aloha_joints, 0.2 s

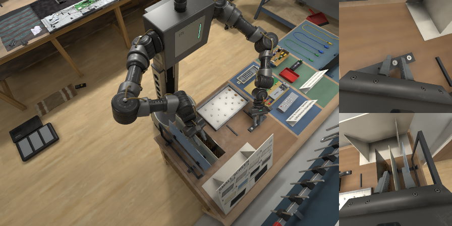R joints 104 49 -112 123 -60 -38 -23, 578 -304 254, 67 1 -75, 1 -100 0, 36. L joints 71 24 -105 70 -20 -17 -84, 709 134 44, 58 -34 -74, -50 -87 0, 25. Torso joints 855. Base. Camera 689 -577 1121, -36 26 -90, 64 77 -3
[1.239, 0.420, -1.837, 1.224, -0.351, -0.300, -1.459, 0.22, 1.812, 0.861, -1.960, 2.155, -1.049, -0.668, -0.403, 0.33, 0.855, 0.000, 0.000, 0.000]

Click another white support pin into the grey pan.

[1.232, 0.419, -1.839, 1.218, -0.342, -0.301, -1.464, 0.22, 1.812, 0.861, -1.960, 2.156, -1.050, -0.669, -0.402, 0.33, 0.855, 0.000, 0.000, 0.000]
